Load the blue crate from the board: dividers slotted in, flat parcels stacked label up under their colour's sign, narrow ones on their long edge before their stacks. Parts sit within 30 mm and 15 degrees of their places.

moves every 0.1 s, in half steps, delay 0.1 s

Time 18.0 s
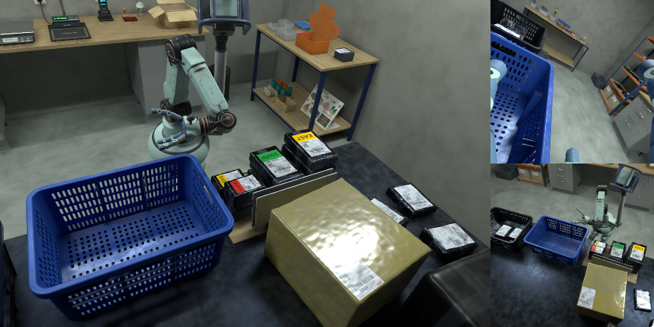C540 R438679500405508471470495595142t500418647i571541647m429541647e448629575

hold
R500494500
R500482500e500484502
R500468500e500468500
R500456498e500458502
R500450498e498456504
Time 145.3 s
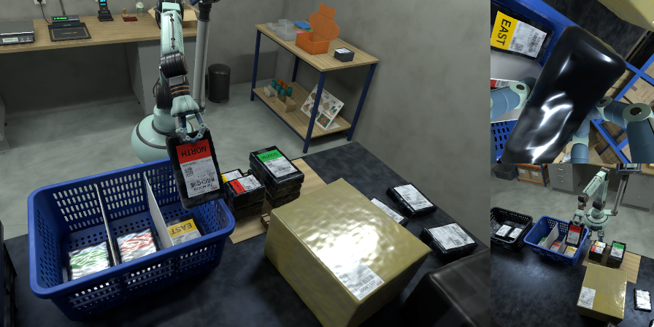C540 R468666471529578445535438430036t500453646i506515639m494515639e437597590

R404506452
R406506452
R406506452
R408506454
R412506456
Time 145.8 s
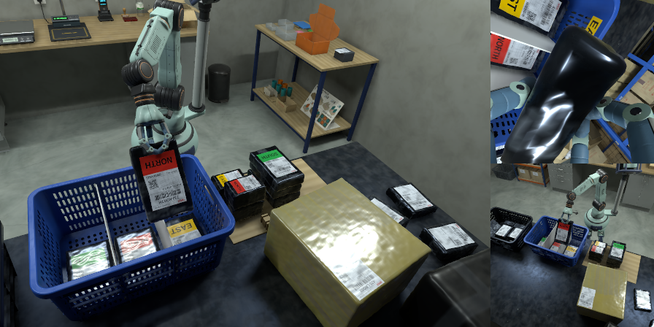C540 R442668456529578445535438430036t500453646i506515639m494515639e437598576

R418506460
R428504464500502500500
R446502474
R464502482
R482500492
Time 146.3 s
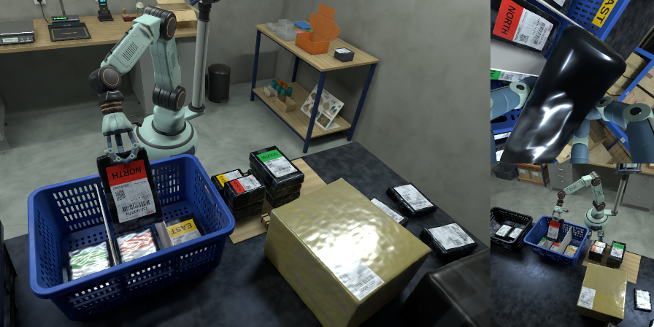C540 R422670446528579445535438430036t500453646i506515639m495515639e431602562

hold
hold
R500498502496500498500
hold
hold
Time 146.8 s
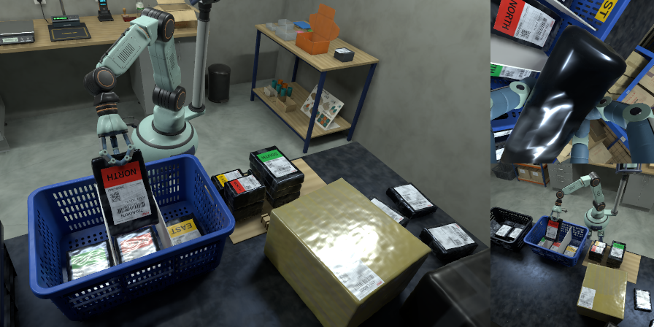C540 R419670444528578444535437430036t500453646i506515639m495515639e430602560

R506534490
R512574480
R514592474
R512590474
R512590478
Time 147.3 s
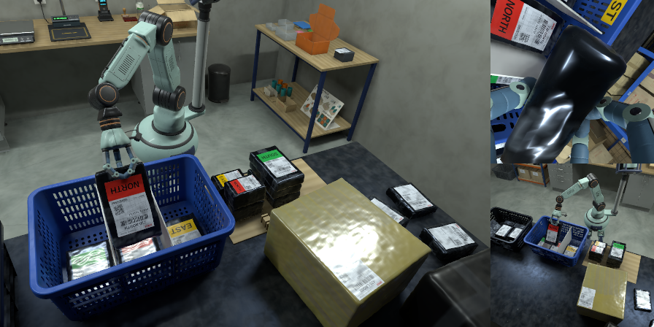C540 R421684440528578444534437430036t500453646i506515639m495515639e429605554

R512586478
R512584478
R512578480
R508558488
R502540496
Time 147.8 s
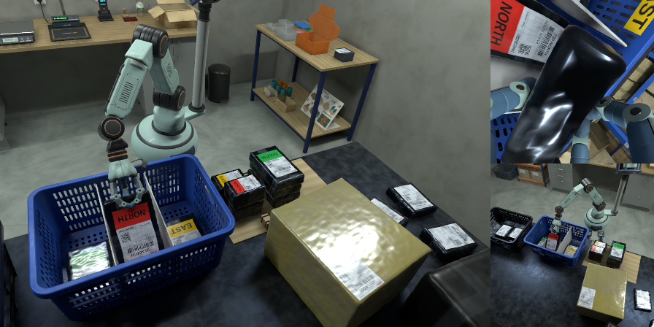C540 R425710434528578444534437430036t500453646i506515639m495515639e427613539

R502530498
R502526498
R502514500
hold
hold
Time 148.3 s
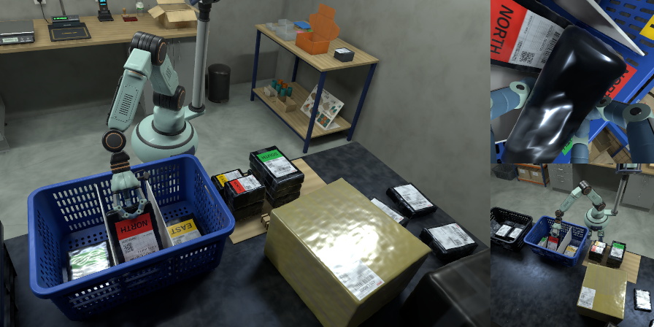C540 R425717433528578444534437430036t500453646i506515639m495515639e426615536

hold
R500500498500500500500t500526494i488488490m512489490
R500504496t500509499i496495497m504495497
R502504496t500499500i501500500m499500500
R502504496t500497500i503501500m497501500
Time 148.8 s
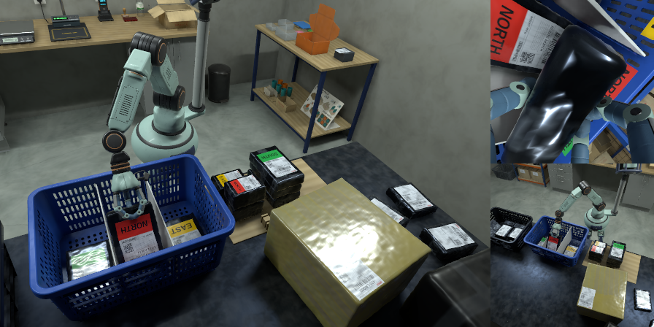C540 R425718433528578444534437430037t500453646i506515639m495515639e426616535

R502504496t500496500i504502501m496502501
R502506496t500485500i528513506m471513506
R502506496t500469499i542517507m457517507
R502504496t500464497i550520506m450520506
R502504496t500476496i536514501m464514501
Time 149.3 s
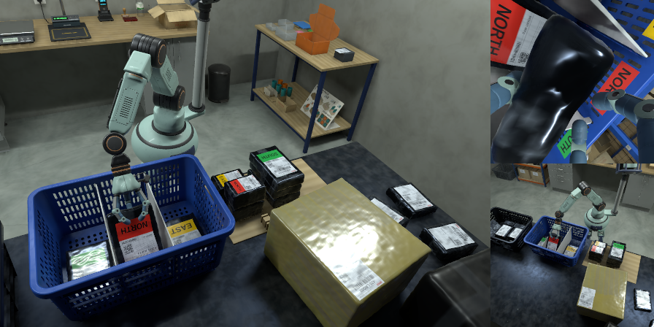C540 R426719432528578444534437430078t500434646i528525646m472524645e426617534

R502506494t500493499i521508499m479508499
R502506494t500503502
R502506494t500506503
R504506494t500507504m498500500
R504508496t500508504
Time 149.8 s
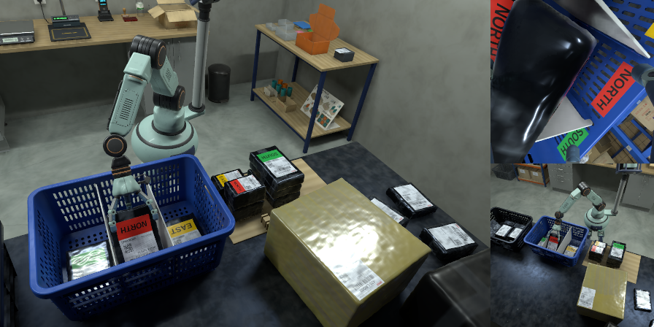C540 R426720431528578444534437430142t500410643i565538647m435538647e426618533

R498520506t500508503
R494534516t500508503
R492542518
R492544518
R492544518
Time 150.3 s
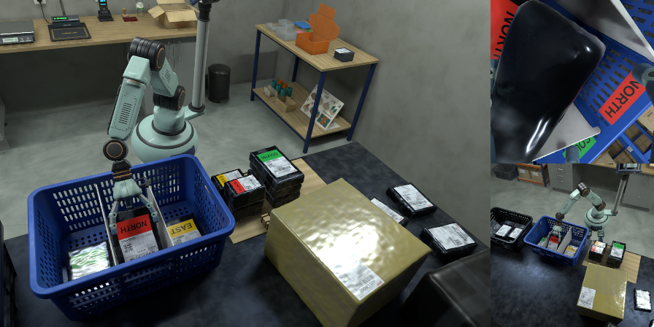C540 R425727433528578444534437430141t500417646i565538647m434538647e425619531

R492544516
R494544516t500503501
R494544514
R496542512
R496536510
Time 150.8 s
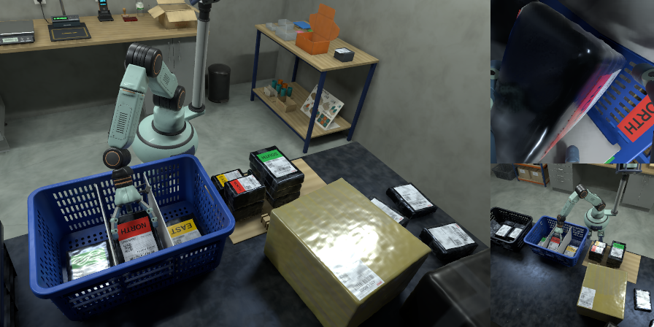C540 R423739438528577443534437430139t500419647i565538647m434538647e423623527

R498530508
R500526504
R500516502t500502501
hold
hold
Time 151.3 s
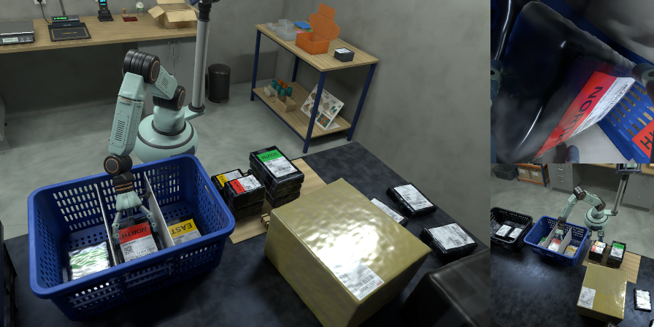C540 R422747440528578443534437430139t500419647i565538647m434538647e422627523

Rt500503502
hold
R500498502t500505501i502501500m498501500
R498500506t500507502
R496500512t500507501
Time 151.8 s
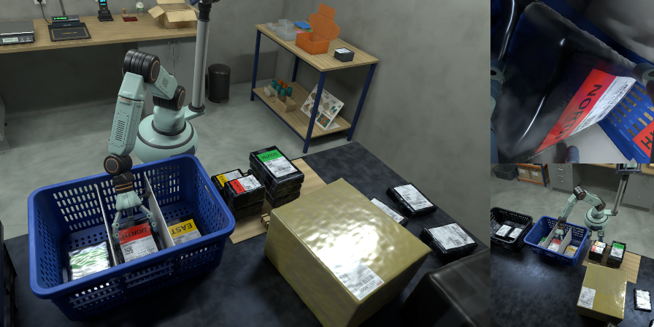C540 R422747440528578444534437430141t500420647i566539647m433539647e422627524

R494498514500500500500t500504500
R494496516t500503500
R492490516t500503500
R494474514
R496450508t500500499
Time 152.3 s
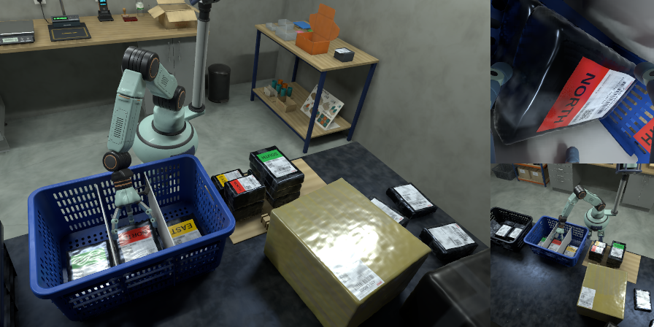C540 R420745444528578444534437430139t500425648i567540647m432539647e421625525

R498424504t500497499
R498402502
R498388500
R498382500
R502384502
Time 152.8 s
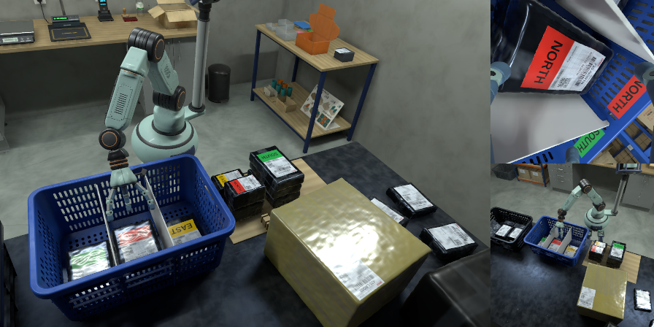C540 R419720445528578443534437430140t500422647i567540647m432539647e424614539

R506388504
R524398516
R552424540
R558454546
R534480526
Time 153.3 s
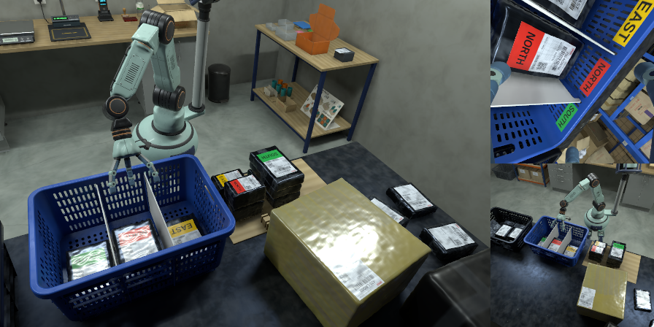C540 R427694451528578444534437430140t500422647i567540647m432539647e431603557

hold
hold
hold
hold
R542500532500498500500t500505500i497497500m504498500
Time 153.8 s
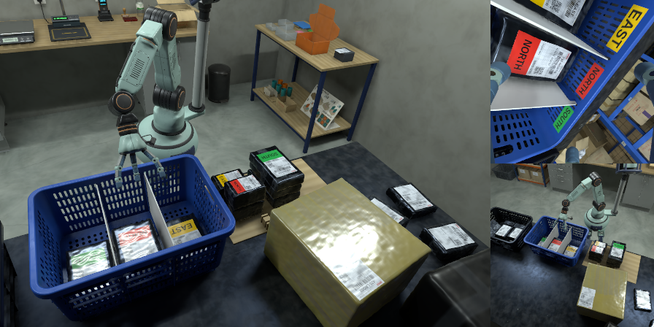C540 R429693453528578444534437430140t500422647i567540647m432539647e433602562

R582502564502494502500t500512500i491494500m510494500
R600500578502492502500i491494500m510494500
R600500578502492500500t500508500i491495500m509494500
R596500574502494500500t500505500i492496500m503498500
R594500572502494500500t500504500i497498500m504498500
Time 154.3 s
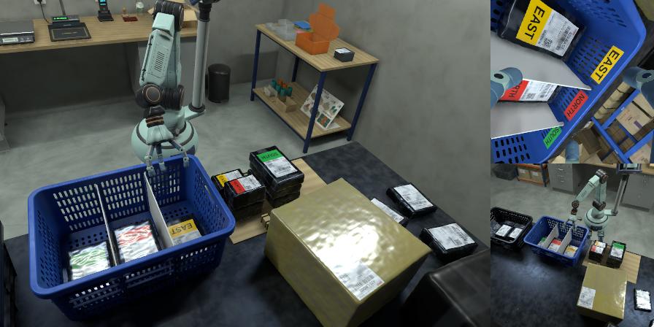C540 R452693471530579446538438431115t500435647i557533647m443533647e438598577

R596500574502492500500t500504500i497498500m504498500
R596500574502492500500t500499500
R596500574502492500500t500501500
R596498572504492500500t500498500
R598498572504492500500t500500499m501499500
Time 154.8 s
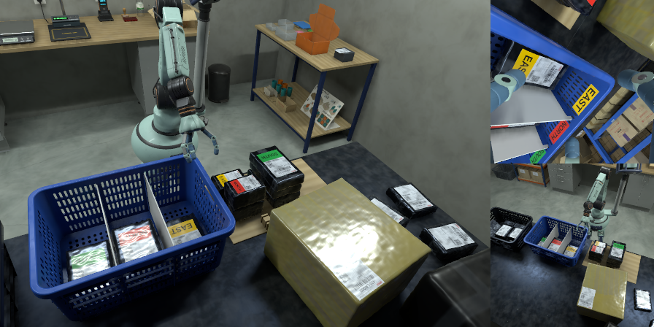C540 R478693492532580449543440433106t500438647i553530647m447530647e435597593

R598500572502492500500t500501500
R598500574502492500500m501499500
R600500574502492498500t500502500
R600504574502492498500m501500500
R598510576502490500500
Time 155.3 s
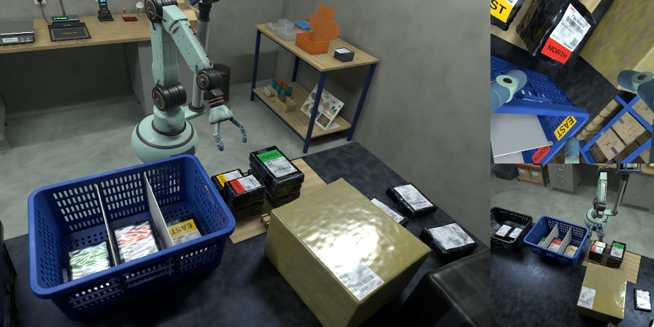C540 R504693513535581452548441435105t500439647i553530647m448530647e428597594

R596518578502488500500m501500500
R592526580502488498500m501499500
R588530580500488498500m499500500
R584536580500486498500m499500500
R582542580500484498500
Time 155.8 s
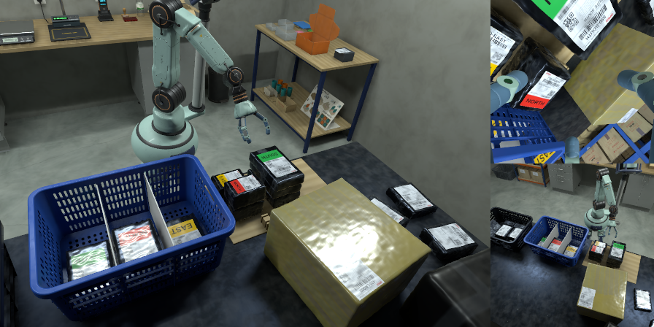C540 R529699535540580456554441440104t500440647i553530647m449529647e435597585

R580546578498484498500
R582548580498484498500
R576544574498486498500
R546528546500490498500
R514510514500496498500
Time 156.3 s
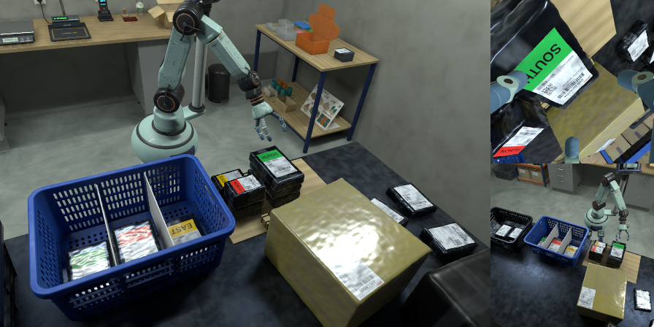C540 R550711558547579461561439449104t500440647i553530647m448530647e457601582

hold
hold
hold
hold
R500500498
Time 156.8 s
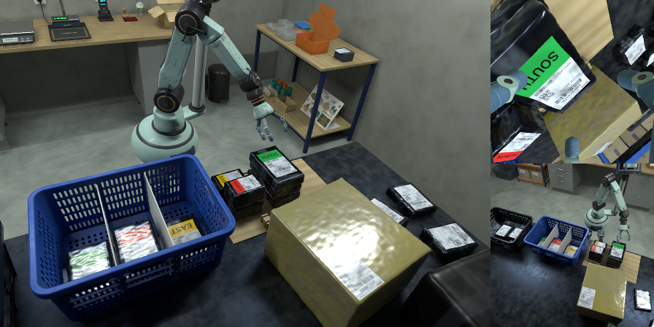C540 R550711557548579461561438450104t500440647i553530647m448530647e457601582

hold
R500500498
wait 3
R518506450
R536512400500502500500
R542516380
R542514380500502500500
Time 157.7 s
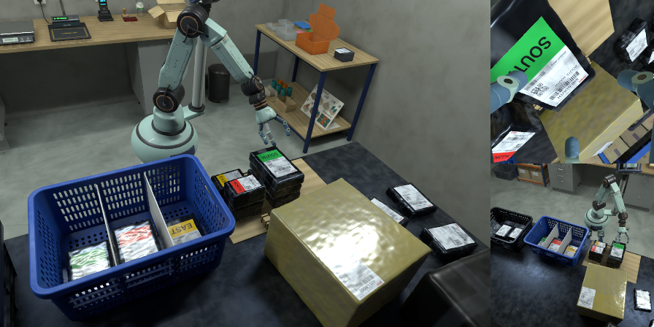C540 R554713547547579461560438449104t500440647i553530647m448530647e461603579

R540512380
R542512380
R542510380498502500500
R542512380
R540520388500502498500
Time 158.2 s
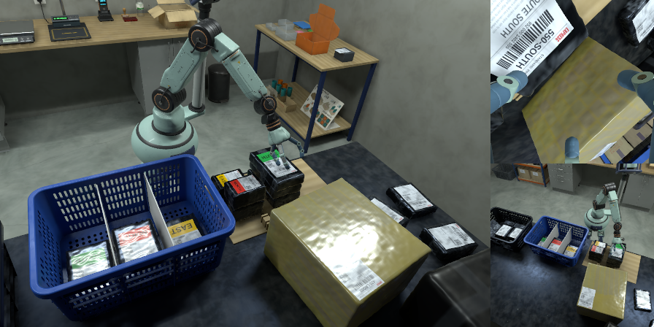C540 R566717515546579460560439448104t500440647i553530647m448530647e474612567

R534530402500502498500
R524546434
R514554468
R498538506
R484514532
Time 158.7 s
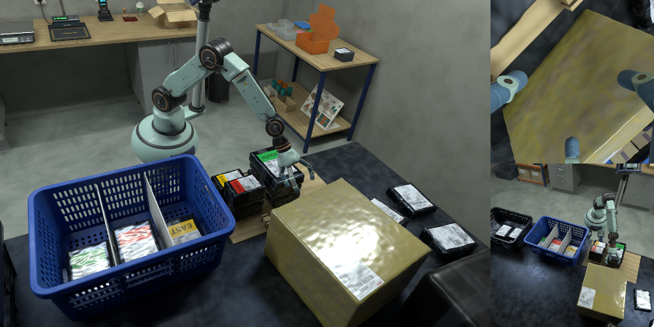C540 R574727494546579460559439447104t500440647i553530647m448530647e485624555

R476502546
R476502550
R476502548
R476502546
R476502548t500497500
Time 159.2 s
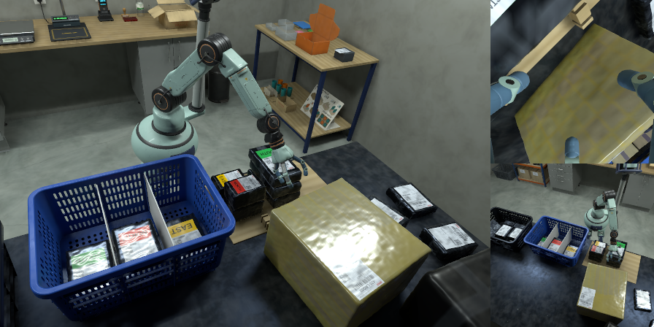C540 R568729504547579460559438448103t500442647i553530647m448530647e482620559

R478496544
R488464530
R494432518500504500500t500497500
R484444550498512500500t500499500
R472474594498518498500t500501500
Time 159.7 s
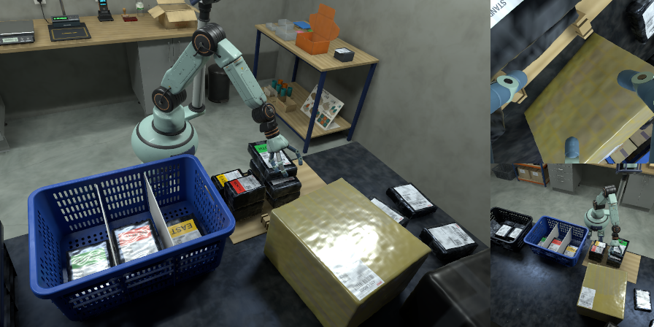C540 R563721514546579459558438447105t500439647i553530647m448530647e475613566

R466494618498522498500
R462504624498524498500
R464508622496526498500
R464508622496526498500
R464508624498524498500
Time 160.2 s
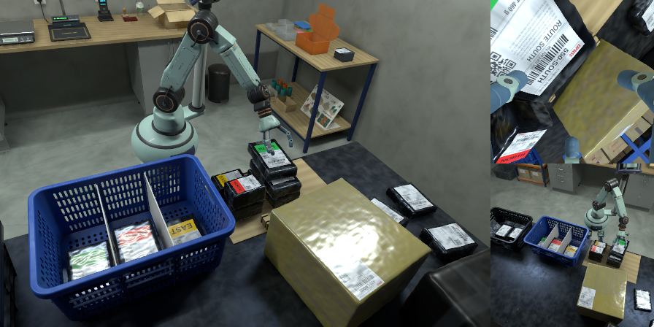C540 R553718544538576448545436438105t500440647i553530647m448530647e470607580

R463508626498524498500
R464508622498526500500
R466508614498524500500
R478506572500514500500
R492504526
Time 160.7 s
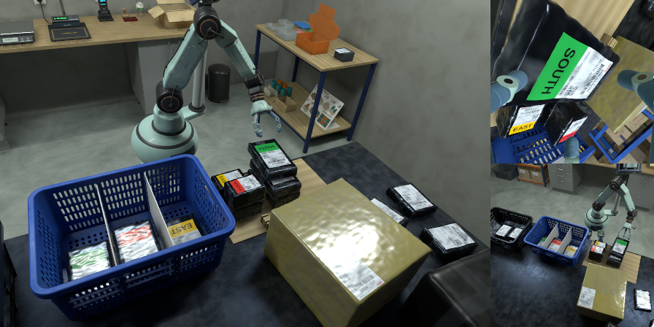C540 R543720577527574438529433432104t500440647i553530647m448530647e473607593

hold
hold
hold
hold
hold
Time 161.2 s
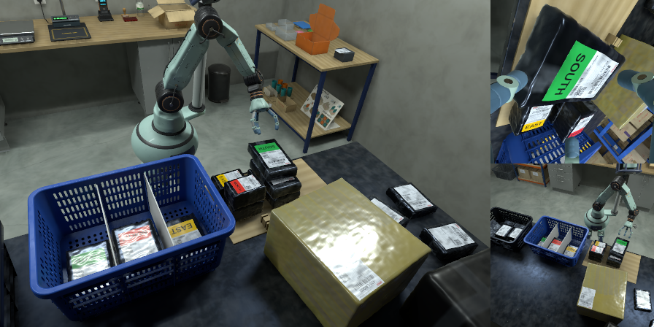C540 R541720580525574438528433431104t500440647i553530647m448530647e473607595

R502500500
R502500502
hold
hold
hold
R498528508484502494500
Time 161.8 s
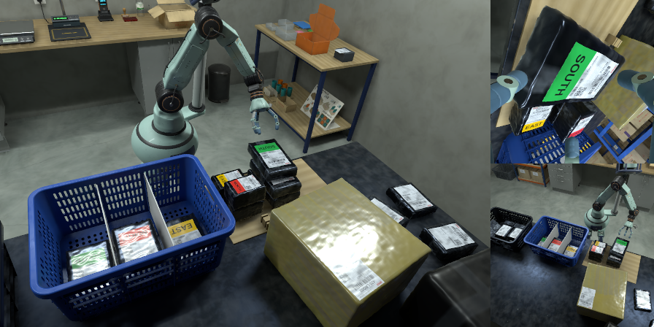C540 R542720580525575438528433431104t500440647i553530647m448530647e473608595

R496554518468502488500
R496566524460500484500
R496562522460498484500
R498558512464498486500
R504552498468500486500
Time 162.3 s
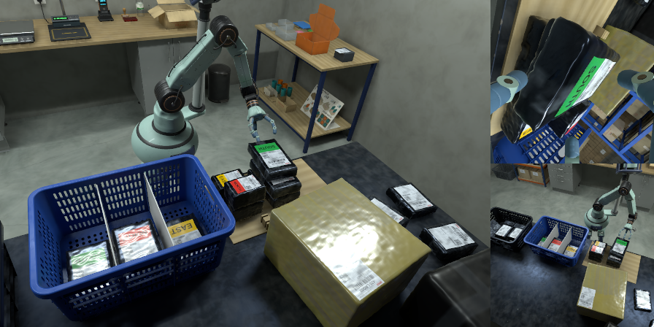C540 R541734584532549419518413455104t500440647i553530647m448530647e495626613

R512534474476500490500
R516514456488500496500
R516502450
R514500456
R510500474
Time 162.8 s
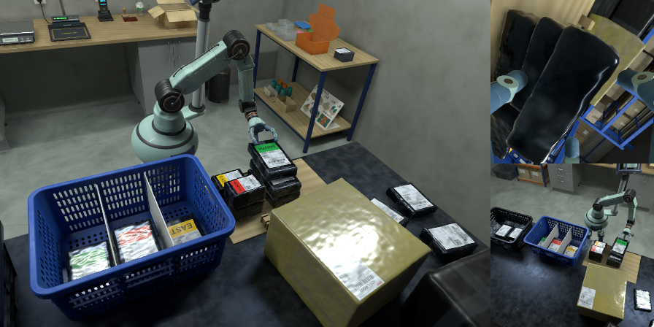C540 R544740576535535413512406468104t500440647i553530647m448530647e502635612

hold
hold
hold
Rt500506500i496498500m505498500
Rt500512500i491495500m510495500
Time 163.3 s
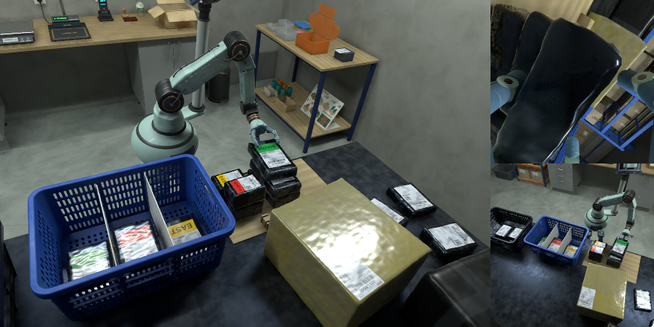C540 R545740573535535413513406468104t500440647i553530647m448530647e503634610

Ri491495500m510495500
Rt500498500i491495500m510494500
Rt500493500i490494500m510494500
Ri490494500m510494500
Ri490494500m510494500
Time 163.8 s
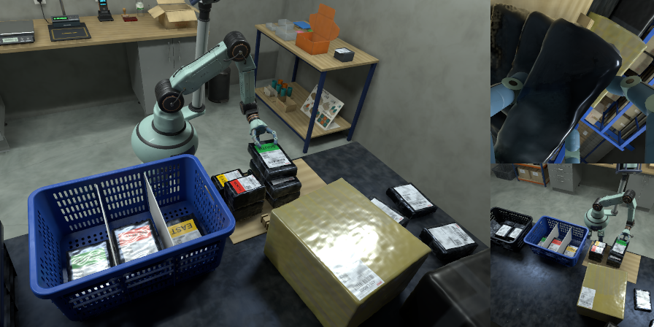C540 R545740573535535413513406468082t500443647i540523647m462522647e503635610

Ri489494500m511494500
Ri489494500m510494500
Rt500518499i484490494m515490494
R500502500500500500500t500533495i471481484m529481484
Rt500543489i463475472m537475472
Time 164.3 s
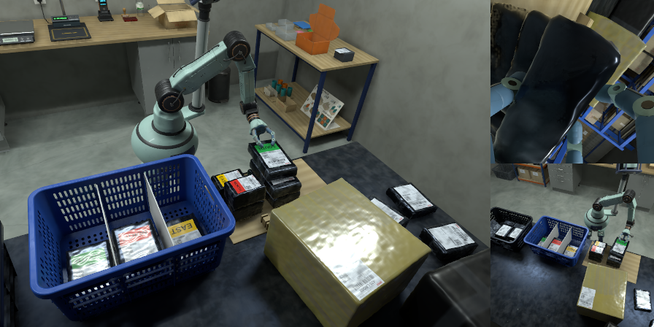C540 R545739573535534413512406468057t500447646i521519645m479519645e503635610

R500496500t500538490i469476477m531475477
R500468498t500533491i480476483m519476483
R502436494i487478488m513477488
R504414484508498502500
R508406472510496504500m512480488
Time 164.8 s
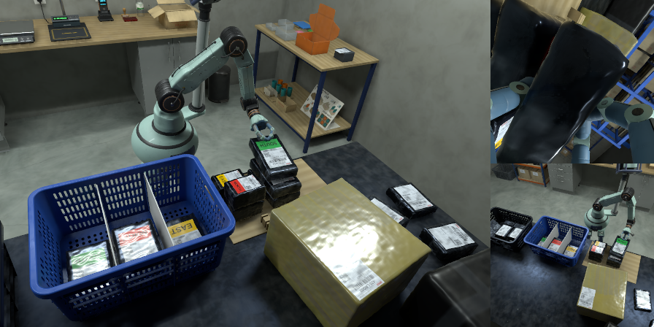C540 R546730572535534413512406468037t500453645i506515638m495515638e499629608

R512402460510496506500
R516400452510496506500
R516402450510496504500
R514402446510494504500
R506408440512494504500
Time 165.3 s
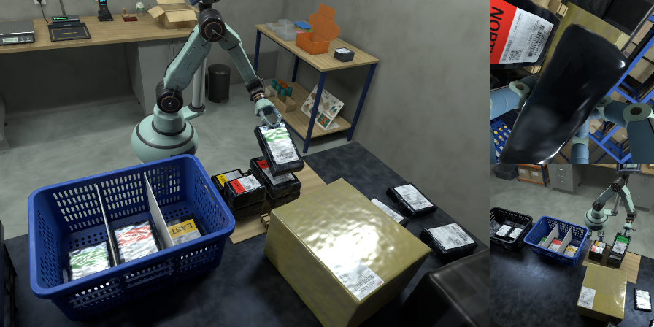C540 R550704560537546419519411458036t500453645i506514639m495514638e476609593

R498410434512496506500
R488418426510496506500
R478426422510498506500
R470434418510498506500
R462442414510498506500
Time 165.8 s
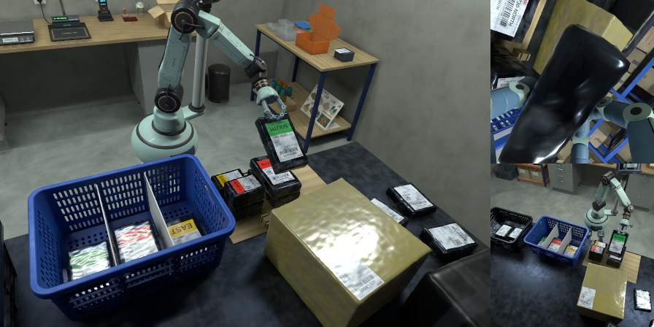C540 R548683541537559428526419447036t500453645i506514639m495514638e452600584

R456450412510500506500
R452456414510500506500
R450460414510500506500
R446464414510502506500
R442466414508502506500
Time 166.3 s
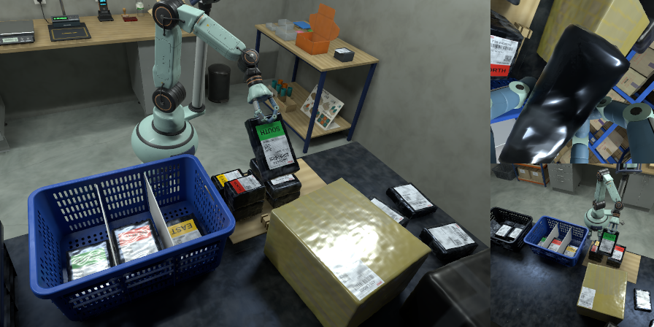C540 R535671516533569436531428438036t500453645i506514639m495514638e437597584

R438468416508500506500
R432472420506500504500
R426476424506500504500
R420482430504500504500
R416486434502502504500
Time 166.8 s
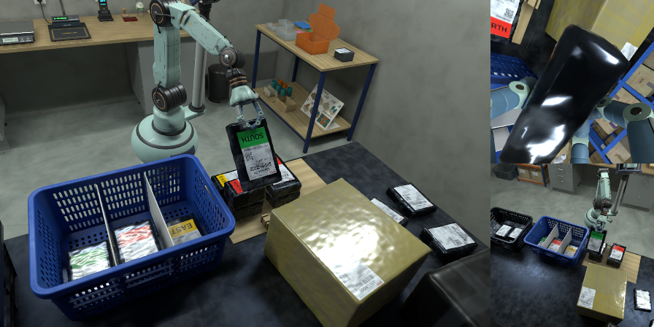C540 R517664494530576443534435432036t500453645i506514639m495514638e435597586

R412490438502502504500
R408494444502500502500
R404498450
R402500454
R402504458498502502500
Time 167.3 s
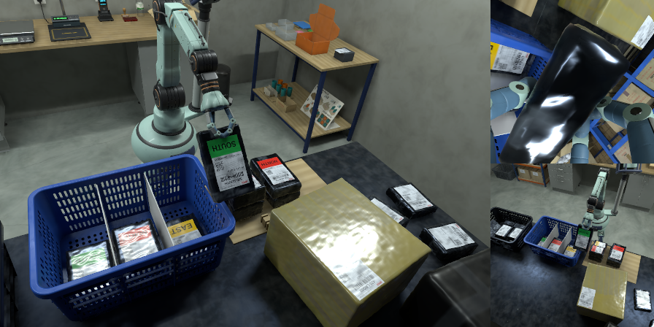C540 R493663477530578445535437430036t500453645i506514639m495514638e435597589

R402506458
R402506458
R400504458
R402504458
R402506458500502500500
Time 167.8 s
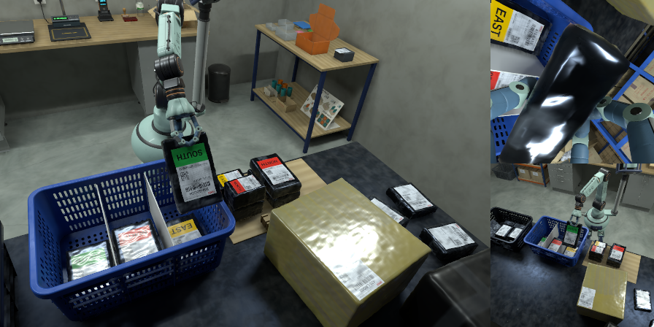C540 R466665464529578444535437430036t500453645i506514639m495514638e438597586

R402506458
R402504458
R402504458
R402504458
R402504458
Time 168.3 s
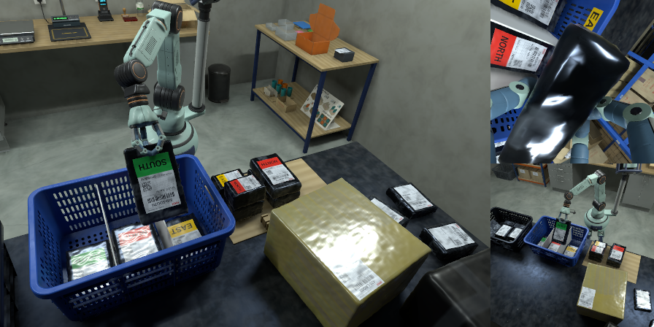C540 R438666452529578444534437430036t500453645i506514639m495514638e436599573

R402504458
R402504456
R402504456
R402504458
R402504458
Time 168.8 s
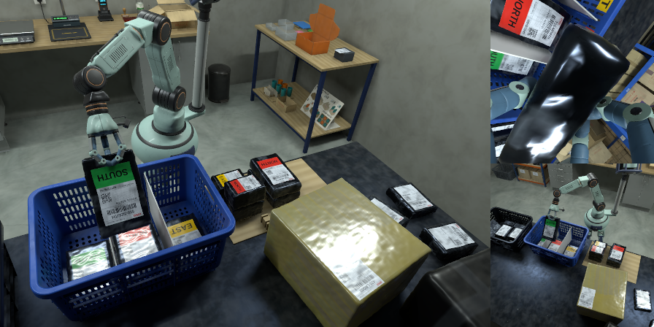C540 R411668439529578444535437430036t500453645i506514639m495514638e427604556

R406504458498502500500
R408504460
R418502464
R426502468
R444500476
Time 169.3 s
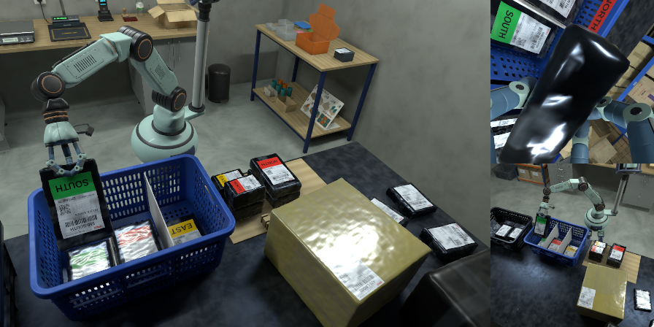C540 R387670428528578444535438430036t500453645i506514639m495514638e413614541

R462500484
R482498492
hold
hold
hold
